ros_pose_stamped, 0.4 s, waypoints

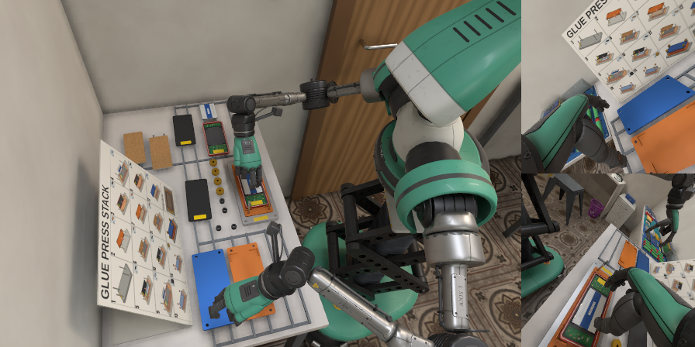R 480 -13 81, 1 -5 -100, -30 95 -5, 59, tips 15 10 124, 24 84 125, 6 84 125, -10 41 66, -22 39 60. L 476 395 120, 0 -1 -100, -95 -30 0, 93, tips 16 7 124, 23 -101 125, 6 -101 125, -10 -40 66, -22 -39 60. Base. Camera 465 667 948, -1 -62 -78, -100 -6 6
right_pose: {position: {x: 0.4797, y: -0.0129, z: 0.0810}, orientation: {x: -0.152, y: 0.988, z: -0.026, w: 0.001}}
right_gripper: {position: 0.0591}
right_thumb: {thumb_x: 0.0151, thumb_y: 0.0101, thumb_z: 0.1245}
right_index: {index_x: 0.0238, index_y: 0.0841, index_z: 0.1254}
right_middle: {middle_x: 0.0063, middle_y: 0.0843, middle_z: 0.1251}
right_ring: {ring_x: -0.0098, ring_y: 0.0405, ring_z: 0.0660}
right_little: {little_x: -0.0215, little_y: 0.0389, little_z: 0.0596}
left_pose: {position: {x: 0.4759, y: 0.3947, z: 0.1203}, orientation: {x: 0.807, y: -0.590, z: 0.001, w: 0.003}}
left_gripper: {position: 0.0931}
left_thumb: {thumb_x: 0.0156, thumb_y: 0.0070, thumb_z: 0.1240}
left_index: {index_x: 0.0235, index_y: -0.1009, index_z: 0.1251}
left_middle: {middle_x: 0.0064, middle_y: -0.1014, middle_z: 0.1252}
left_ring: {ring_x: -0.0102, ring_y: -0.0401, ring_z: 0.0659}
left_little: {little_x: -0.0217, little_y: -0.0387, little_z: 0.0597}
base: {forward: 0.0000, left: 0.0000, turn_left: 0.000}

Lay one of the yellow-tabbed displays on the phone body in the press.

right_pose: {position: {x: 0.5247, y: 0.0032, z: 0.1078}, orientation: {x: 0.053, y: 0.998, z: -0.020, w: -0.002}}
right_gripper: {position: 0.0828}
right_thumb: {thumb_x: 0.0151, thumb_y: -0.0026, thumb_z: 0.1244}
right_index: {index_x: 0.0238, index_y: 0.0956, index_z: 0.1253}
right_middle: {middle_x: 0.0063, middle_y: 0.0954, middle_z: 0.1250}
right_ring: {ring_x: -0.0099, ring_y: 0.0408, ring_z: 0.0661}
right_little: {little_x: -0.0214, little_y: 0.0390, little_z: 0.0596}
left_pose: {position: {x: 0.4760, y: 0.3949, z: 0.1202}, orientation: {x: 0.807, y: -0.590, z: 0.001, w: 0.003}}
left_thumb: {thumb_x: 0.0156, thumb_y: 0.0077, thumb_z: 0.1240}
left_index: {index_x: 0.0244, index_y: -0.1014, index_z: 0.1251}
left_middle: {middle_x: 0.0064, middle_y: -0.1016, middle_z: 0.1251}
left_ring: {ring_x: -0.0103, ring_y: -0.0404, ring_z: 0.0654}
left_little: {little_x: -0.0214, little_y: -0.0386, little_z: 0.0597}
base: {forward: -0.0002, left: -0.0004, turn_left: 0.000}
